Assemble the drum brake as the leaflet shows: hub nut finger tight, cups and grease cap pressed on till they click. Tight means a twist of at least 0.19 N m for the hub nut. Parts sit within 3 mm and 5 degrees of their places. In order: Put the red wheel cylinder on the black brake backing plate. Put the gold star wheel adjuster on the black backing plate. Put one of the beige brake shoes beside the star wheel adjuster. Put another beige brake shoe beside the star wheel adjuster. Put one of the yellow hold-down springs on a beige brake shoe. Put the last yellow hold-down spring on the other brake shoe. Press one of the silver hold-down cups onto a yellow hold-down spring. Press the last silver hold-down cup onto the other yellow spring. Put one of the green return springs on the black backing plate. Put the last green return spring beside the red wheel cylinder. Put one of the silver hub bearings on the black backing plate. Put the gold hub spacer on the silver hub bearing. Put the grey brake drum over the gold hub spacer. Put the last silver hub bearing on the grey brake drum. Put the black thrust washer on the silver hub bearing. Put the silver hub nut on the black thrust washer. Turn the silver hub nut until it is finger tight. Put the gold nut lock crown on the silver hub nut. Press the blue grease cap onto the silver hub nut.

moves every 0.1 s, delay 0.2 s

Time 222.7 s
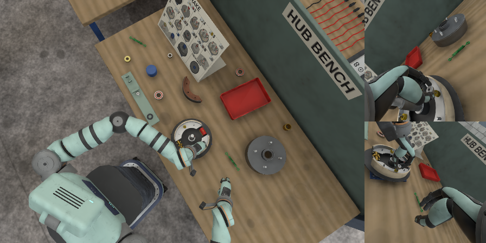C579 R541774226500600500541500591021t512523605i520557606m506556605e515720134 L517787269501600500423501436011t513473604i521449605m506450605e433735292

hold
Lt503485495m499507497
hold
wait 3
L498498500
hold
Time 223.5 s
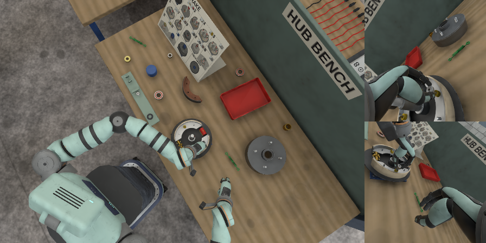C579 R541774226500600500541500591021t512523605i520557606m506556605e515720134 L517787269501600500423501436011t514473604i521449605m505450605e433735292

hold
L498498500
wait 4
L498502501
L498505502500500499500
L498506501
L498506500
L498506500t501485495i498510497m500505498
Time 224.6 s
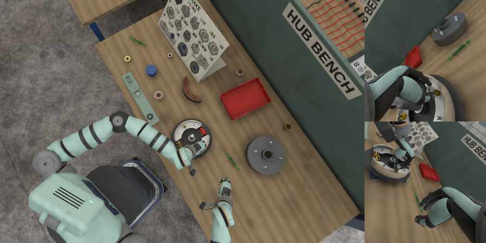C579 R541774226500600500541500591021t512523605i520557606m506556605e515720134 L517789270502600500423501436011t514473604i521449605m505450605e433736293

L498505500
L498505500
L498505500
hold
hold
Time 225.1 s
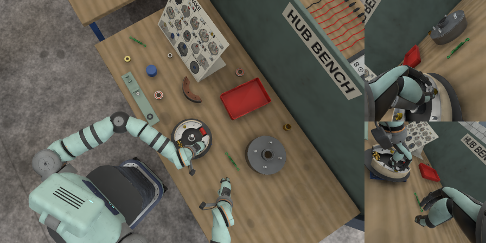C579 R541774226500600500541500591021t512523605i520557606m506556605e515720134 L517792270502600500423502436011t513473604i521449605m505450605e433738292

hold
L498498500
L498494500
hold
hold
L498496500
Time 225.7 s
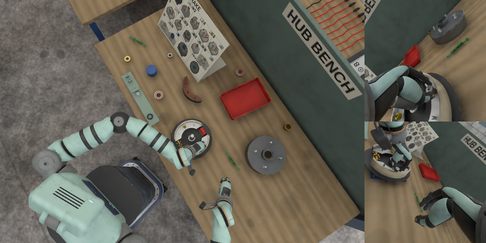C579 R541774227500600500541500591021t512523605i520557606m506556605e515720134 L517792270502600500423501436011t513473604i521448606m505450605e433738293

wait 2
Lt500493498i498506498m500503499
Lt500499500i500500501m500501500
Lt500501500i500499500m500499500
Lt500501500i500499500m500498500
Lt500502499i500498499m500498499
Lt500503500i500497500m500497500
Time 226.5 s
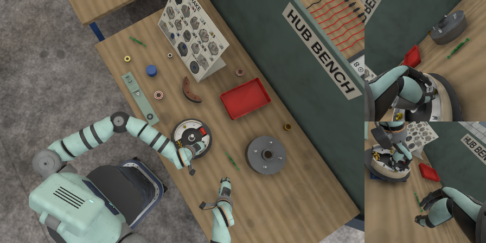C579 R541774226500600500541500591021t512523605i520557606m506556605e515720134 L517791270502600500423502436014t513475605i521447606m505449605e433737293

Lt500505500i500494499m500494500
Li499496499
hold
Lm501498500
hold
